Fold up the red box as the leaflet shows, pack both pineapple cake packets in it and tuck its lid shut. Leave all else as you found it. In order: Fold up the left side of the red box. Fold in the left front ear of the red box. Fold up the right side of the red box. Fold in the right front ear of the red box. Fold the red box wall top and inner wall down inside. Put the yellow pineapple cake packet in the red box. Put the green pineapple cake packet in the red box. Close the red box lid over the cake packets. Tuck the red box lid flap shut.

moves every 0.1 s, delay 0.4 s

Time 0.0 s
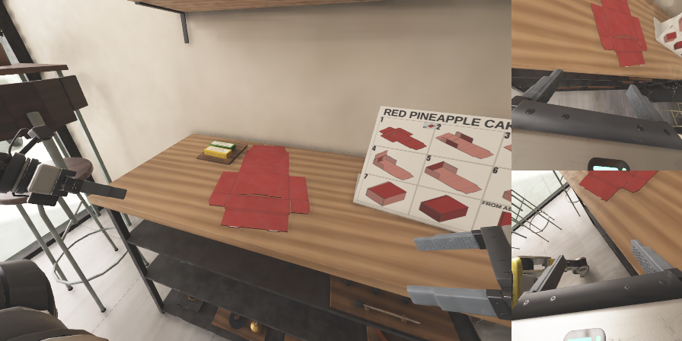C531 R560570297437565542564513576110e605580218 L420569340561564547577466447110e392576256 E532532

hold
B502500505
B507500517
B513500533
B520501548
R499500501 L499500500 B525501559
B527502566
B528502569
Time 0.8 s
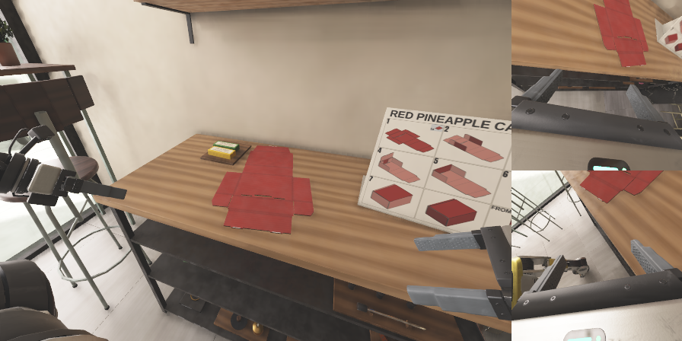C531 R560570297437565542564513576110e605580219 L420569340561564547577466447110e392576256 E532532

L499500499 B528502568
B526501563
B521501553
L500500500 B516501540
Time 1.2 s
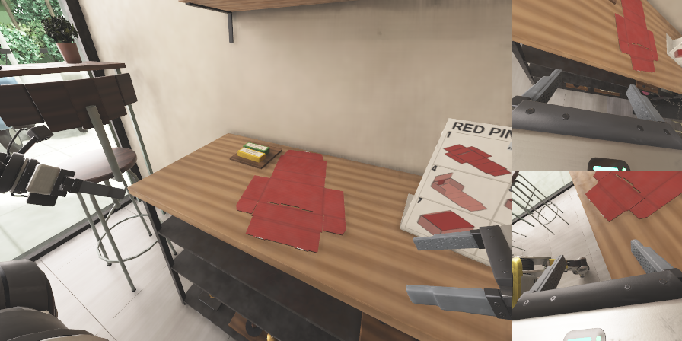C531 R560570297437565542564514576110e604580214 L420569340561564547577466447110e392576257 E532532

B510501524
L501500501
R501500499 L502500500
hold
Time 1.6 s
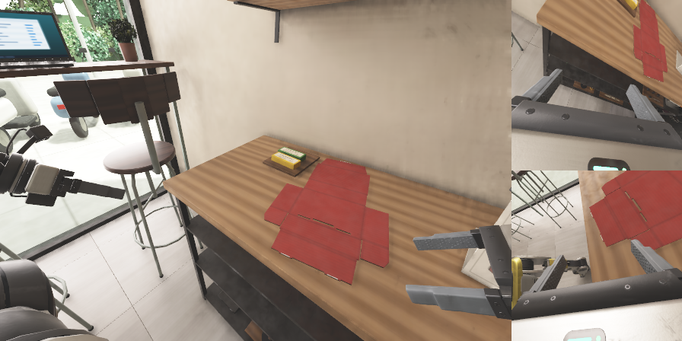C532 R560570297437565542564514576110e605580216 L420569340561564547577466447110e392576256 E532532

hold
hold
hold
E496503
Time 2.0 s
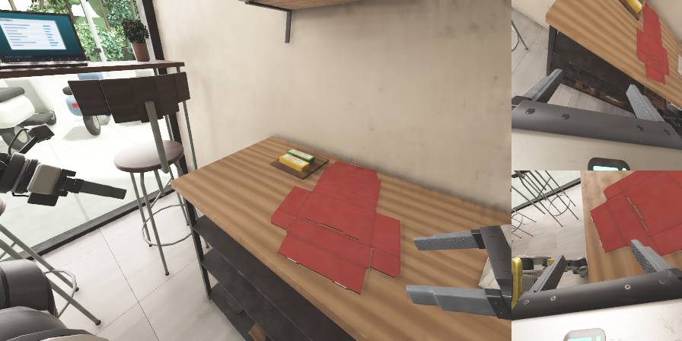C531 R560570297437565542564513576110e605580219 L420569340561564547577466447110e392576256 E532532

E477517
E450538
E428554
E425556
E445541
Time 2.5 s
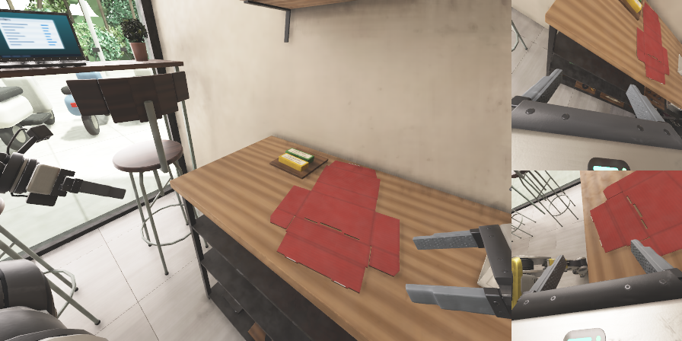C532 R559570297436565541563513576110e605579219 L419569339560564548578466447110e392576255 E531532

hold
hold
hold
hold
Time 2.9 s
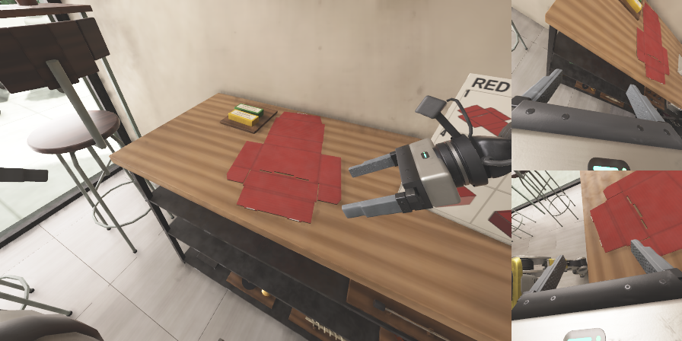C544 R538566313428565522540513591110e604575251 L392564315545564563589466471110e389572226 E515544

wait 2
R501502505499504499490 L503510502500500501490
R503505511497509497481 L508521506500500502481
R505507517495515495500 L518530513499500502500
R507509520494519494490 L527533519499499503490
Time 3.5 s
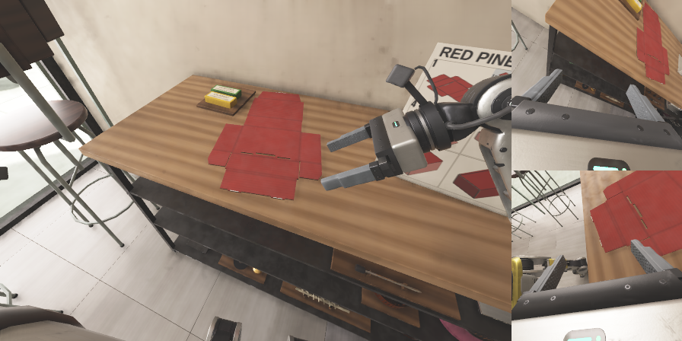C547 R532565316426565517534513593110e602574259 L386563308540564565591466477110e389571219 E511547

R508510522495520495500 L535528524499499504500
R508511523495521495490 L540520528499499504490
R508511523496522495500 L542514530499500503500
R508510523497522496491 L542511531499500503491
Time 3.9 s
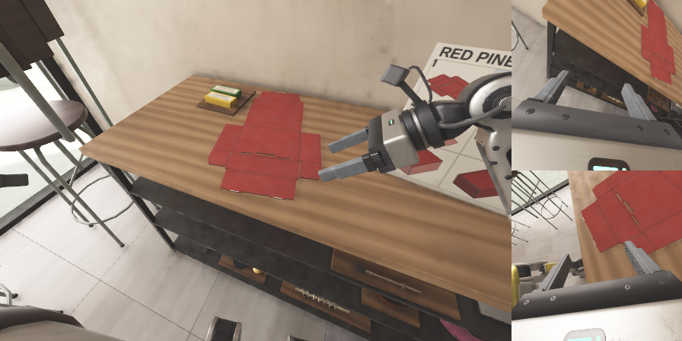C547 R533567321432569523546515588091e602573260 L390571311539565565592468477091e392573218 E511547

R507510522497522497500 L543508531499499504500
R508511521498522497490 L543506532499499504490
R508512521499522497500e489505506 L543505532499500503500
R508512521500522498490 L543504532499500503490
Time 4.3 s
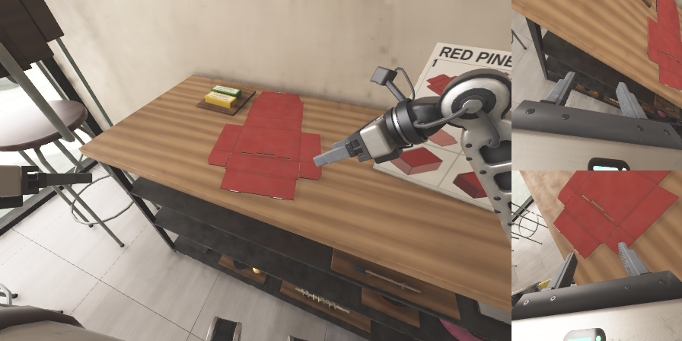C547 R537571330447576537572517568071e601572263 L407581322535568564594472479071e391575222 E511547

R507511519500521499500 L540503530499499503500
R507511517501519499491 L537502528499499503491e499489552
R506511516502518499500 L534502528499499503500e510501550
R506511516502518499500 L534502529499500503500e523514548
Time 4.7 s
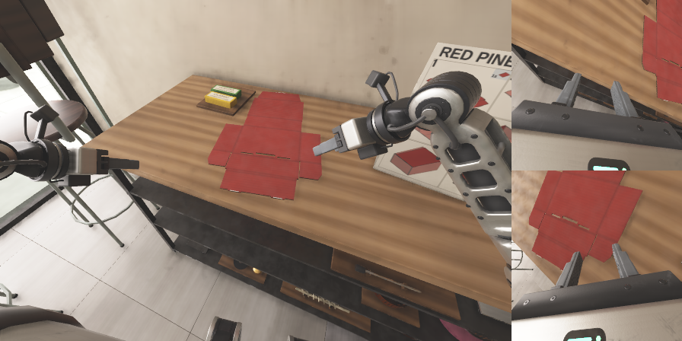C547 R540576340465580549590515540052e597572266 L425585336531571563595477479052e385571239 E511547

R506512516503518500495 L535502529499500503495e532520546
R507513516503519500500e491503504 L538503532
R507515516503517500500e497497505 L541504534500500502500
R505516516503511500500e503493505 L540507536500500502500
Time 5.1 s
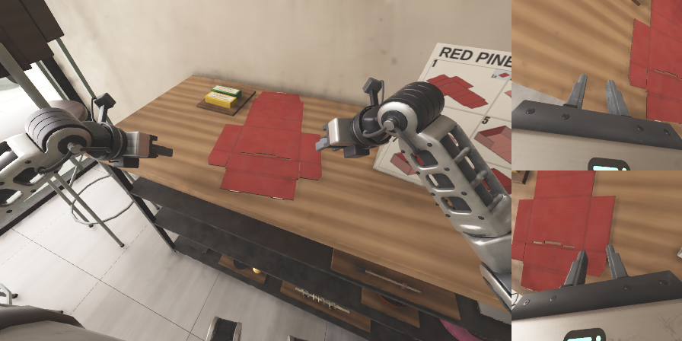C547 R543580347480580557598514515033e593575268 L440586347527574562596481480033e384567261 E511547

R504516515502505500500e504493504 L536509534
R503512511 L526511527
R502508507 L516510519500500500500
L506506510
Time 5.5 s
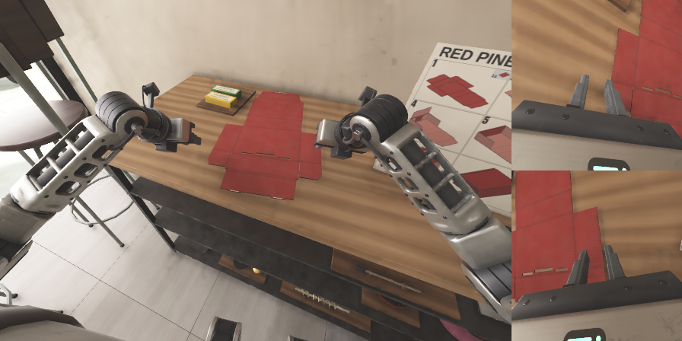C547 R546587355499577564598513485028e589575270 L458588362524575561597485481028e400575281 E511547

R500501501 L501502503
hold
hold
R500502500 L500502500
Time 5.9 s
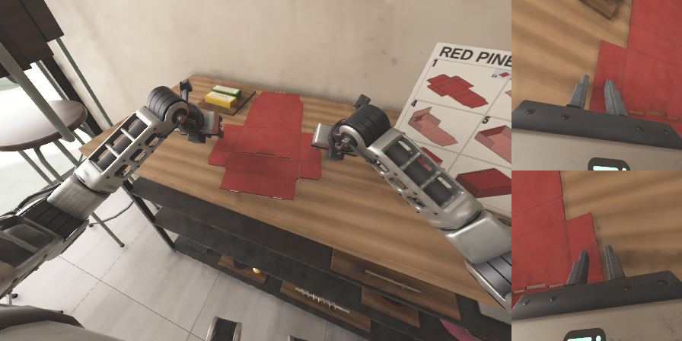C547 R547592360502576565597514481028e590574271 L470592374523576561597486481028e413577291 E511547

R499504499 L500504499
R498507498 L500507498
R498508498 L500508498
R498507499 L500508498
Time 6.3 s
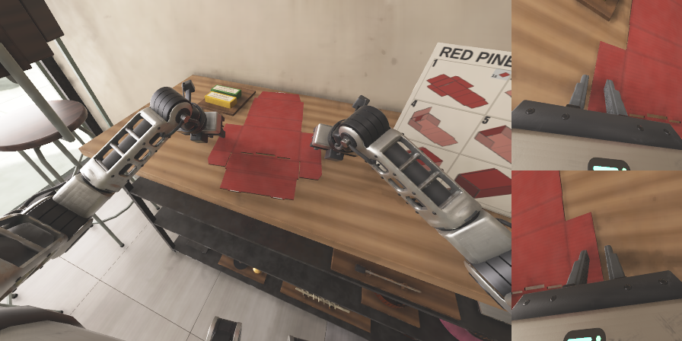C547 R547592360502576565597514481028e590574271 L470592375523576561597486481028e414577291 E511547

R499506499 L500506499
hold
hold
R497505500 L503504499
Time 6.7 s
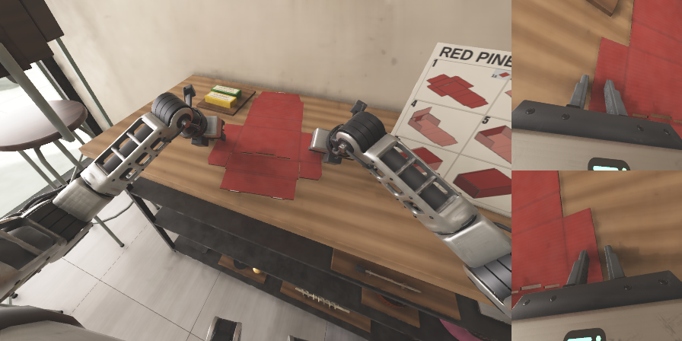C547 R547595360502576565597514481028e589575270 L470595374523576561597486481028e414578290 E511547

R494504500 L506504498
R489503501 L510503497
R485502502e495496507 L514502496
R487500502e499492508 L513499497
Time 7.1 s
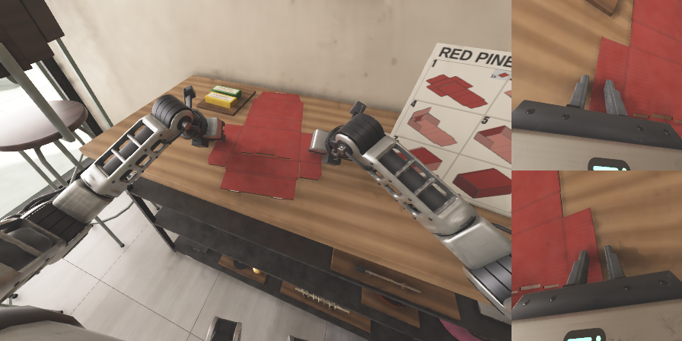C547 R547595360502575566597514481028e589575270 L470595375523575562597486481028e413579290 E511547

R491497502e500492507 L509496498
R491492502e499494506 L510492498
R490488501 L510490498
R488488500500498503507 L511489497
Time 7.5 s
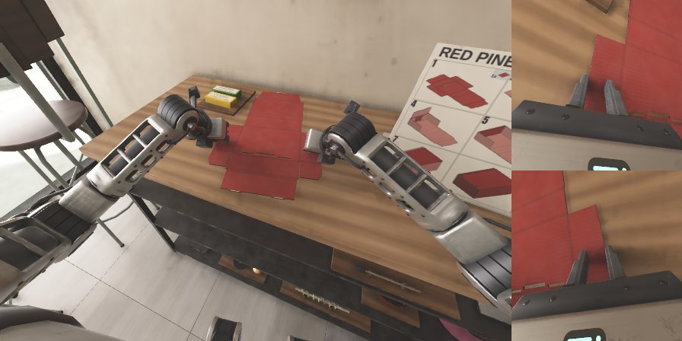C547 R543595360503576565597512481030e588574272 L473595374522576562597487481030e415579290 E511547

R487487501 L512489497500502498507
R486487502 L514489497500502497500
R484488501 L515489496
R483490501 L516491495
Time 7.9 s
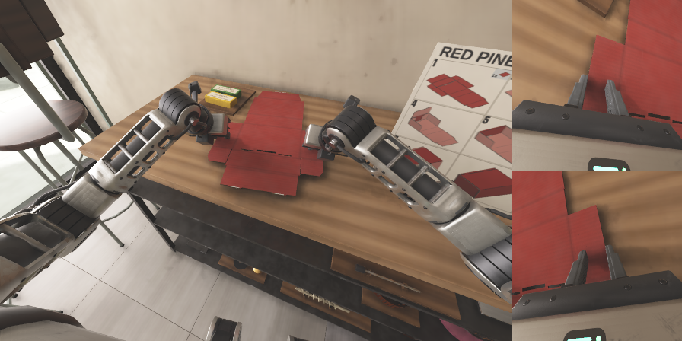C547 R543592360505576564597511479032e588571274 L474592374520576562598488483032e416578292 E511547

R483492501e498495505 L517494495
R483495501e499495504 L517497496
hold
hold
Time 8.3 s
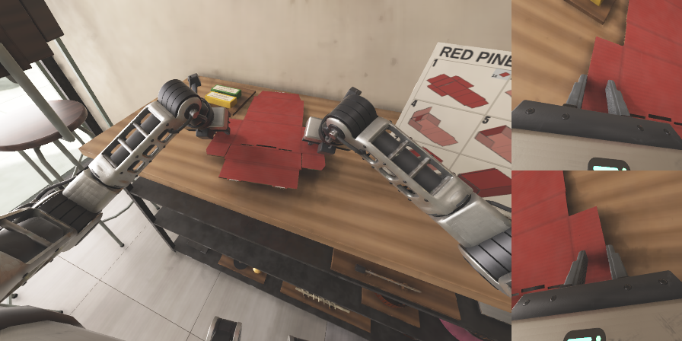C547 R543588360506577564597510478034e587569276 L474588374518576562598490484034e417577294 E511547

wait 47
R484498500502496504500 L516500495499504496500
R485500500501496502500 L514502496499504497500
R487502500501496501500 L513504496500504499500
R488502500500496500500e499496503 L511505497500503501500
R489503500500497498500e500491506 L510504497501503502500
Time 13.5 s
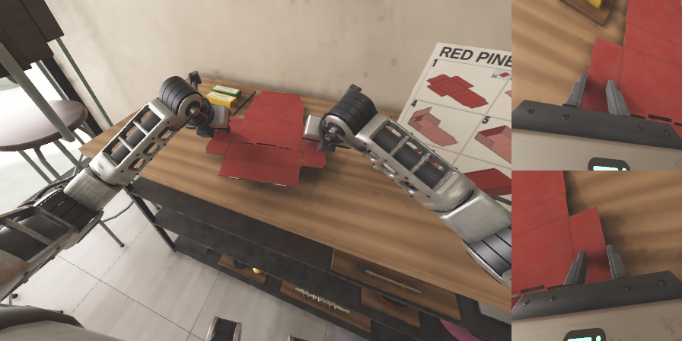C547 R543587361507577564597510478034e588567277 L474587374517576562598491484034e418576294 E511547

R490503500500497496500e498491507 L510504497501503503500
R490504500499498496500e496493507 L510505497501502504500
R492503500499498495500e496492507 L508504498501502505500
R493502500499498496500e497492506 L506503498500502504500
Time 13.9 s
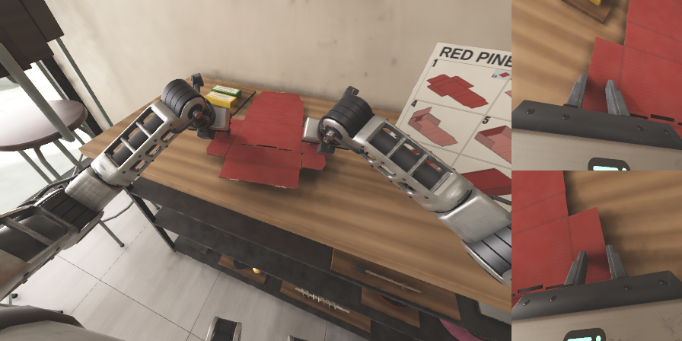C547 R543589360509577563598506479032e588567278 L474589374514577562598495483033e418576295 E511547

Re498494504 L507502498e500497503
R492499501500499504500 L508499498499501496500e496496502
R491496501501499508500 L509497498499501492500e494496501
R490495501502498510500 L510496497498502491500
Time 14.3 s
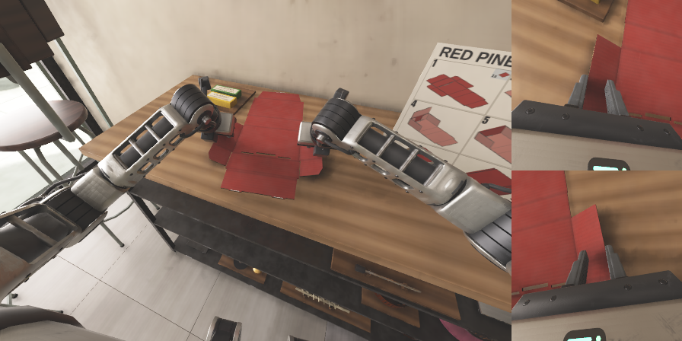C547 R542590360516576562598496480030e588563281 L475590374508576564598504482031e419576296 E511547

R490496501502498509500 L510497497498502492500
R491498500 L509499497499502494500
L508501498499502496500
hold
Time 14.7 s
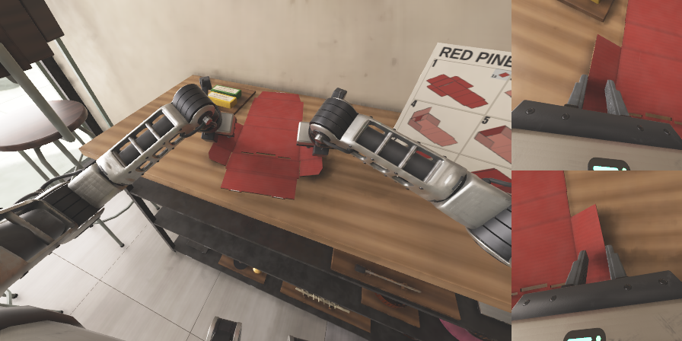C547 R542590361516577562598497479031e588561281 L475590374509576564598503483031e417574296 E511547

hold
R491500499501498504500 L509500496499502496500
R490498497501498506500 L509499494498502494500
R489496494501498508500 L509498491498502492500
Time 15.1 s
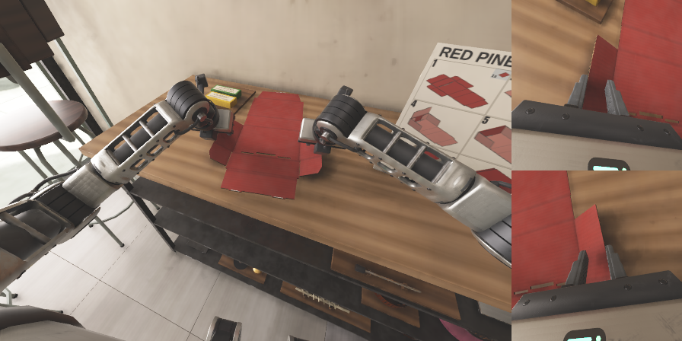C547 R542589361511577563598503479031e589562280 L475588374514576563598497482031e417574296 E511547

R489495490501498508500 L509498487498501492500
R497496486501500505500 L502497485499500495500
R499498482 L500498481
R498500480500500501500 L498499479
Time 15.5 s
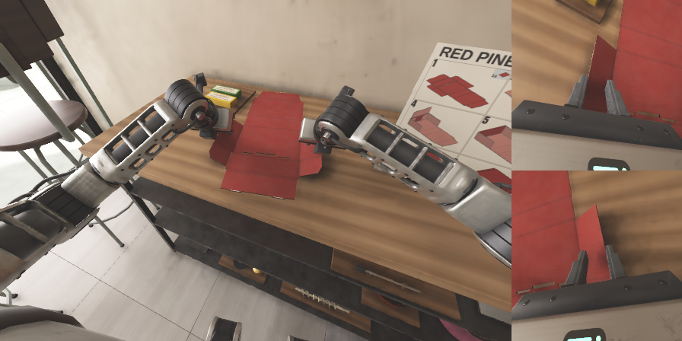C547 R541588360509576564598506479031e590562280 L475587373516576563598495482031e416574296 E511547

R499500479 L498500479
R499500478 L499500479
R499500479 L498500480
R500503483 L497503484
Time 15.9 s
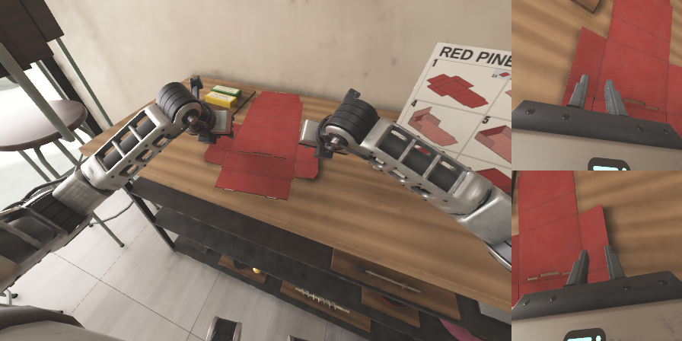C547 R538586354502576565597514481028e593564277 L478587366523576561597486481028e414576293 E511547

R502506488 L497505489
R504509493 L496509494
R505510497 L494510499
R507509498 L492510501
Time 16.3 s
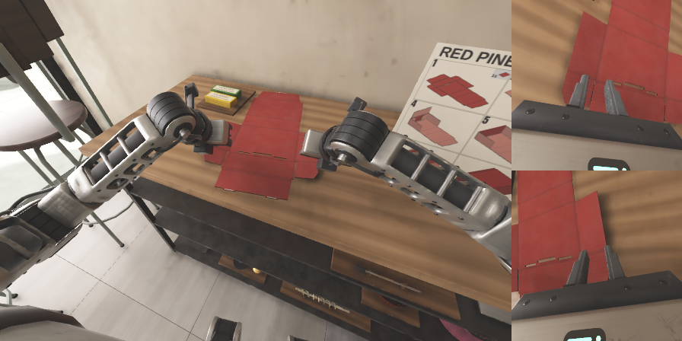C547 R538586345502576565597514481028e596566273 L477587357523576561597486481028e410577289 E511547

R509507499 L491508502
R511505498 L490505502
R512503498 L489502503
R510501498 L490500502
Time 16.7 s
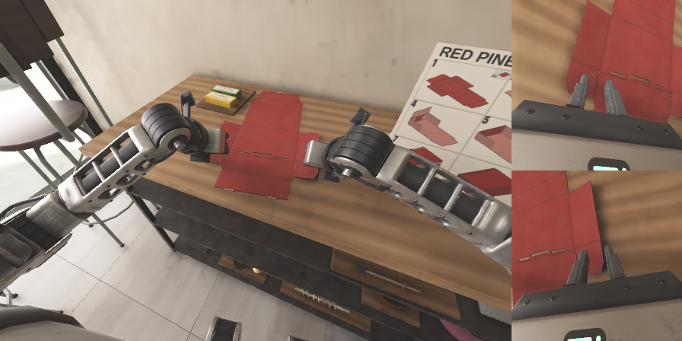C547 R539590341502576565597514481028e598567270 L475590354523576561597486481028e407578285 E511547

R507500499 L493500501
L496500501
hold
L500500500
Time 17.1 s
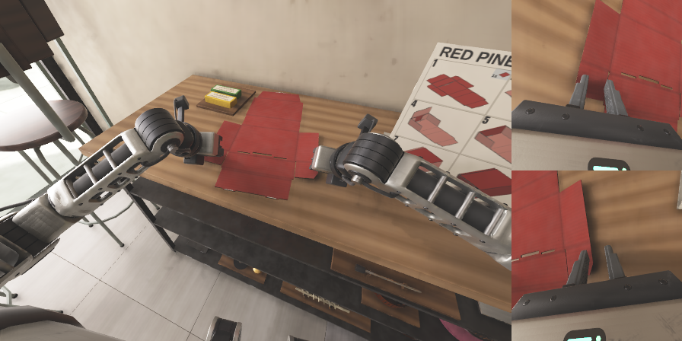C547 R544592341502576565597514481028e601568266 L471592355523576561597486481028e403577283 E511547

hold
hold
hold
R499496505500500500512 L501496505500500500512
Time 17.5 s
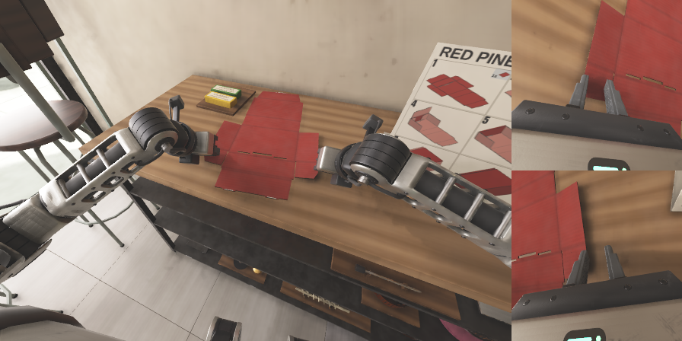C547 R546592340502576565597514481028e603567265 L469592355523576561597486481028e402576282 E511547

R498492511500501500525 L502492511500500500524
R495492520 L503493520500501500500
R493496527500501500503 L504496528500502500504
R492501530500501500500 L505501531
R491506529500501500500 L505505530500501500500
R491510524 L506510523
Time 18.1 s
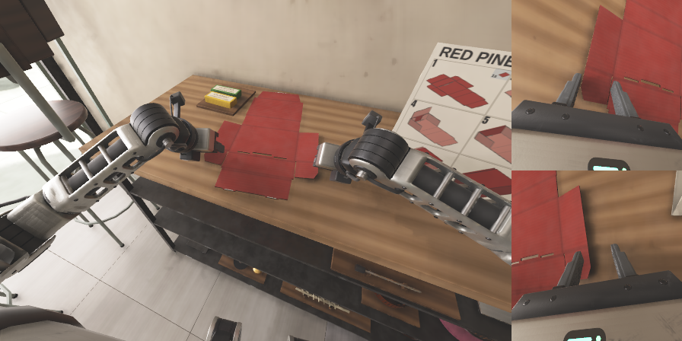C547 R545590343502576565597514481053e602567267 L469590358523576561597486481052e403576284 E511547

R491512518 L508512516
R490509511 L509509508
R489504505 L510504502
R490499502 L510499498
